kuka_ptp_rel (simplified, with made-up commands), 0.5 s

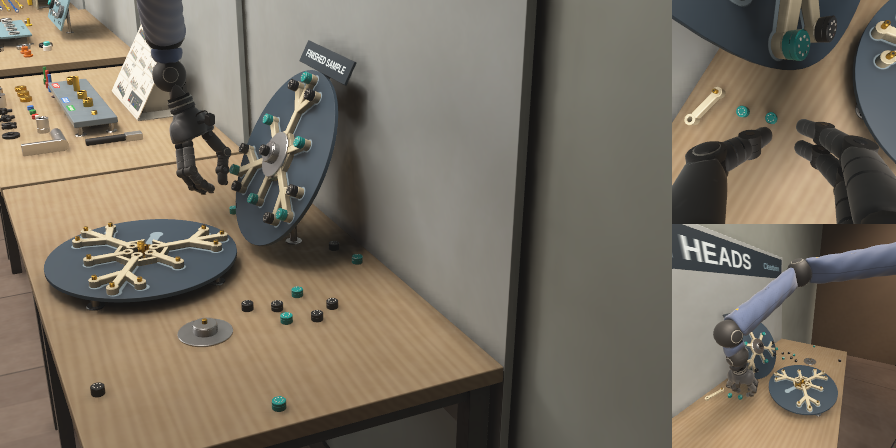R joints 86 29 -116 80 -75 -16 -31, 852 -320 83, 8 -35 -93, -99 6 -11, 30, tips 0 -27 176, 15 25 178, -15 25 178. Torso joints 898. Base. Camera -595 -1781 822, 73 56 -39, 60 -80 -2

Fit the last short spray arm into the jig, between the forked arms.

PTP_REL {A1 1.35, A2 -9.67, A3 -8.64, A4 -13.39, A5 3.67, A6 3.15, A7 -46.66}
GRIP(29.8)
SET_torso({t1 0.8})
SET_base({forward 0.0, left -0.1, turn_left -0.04})
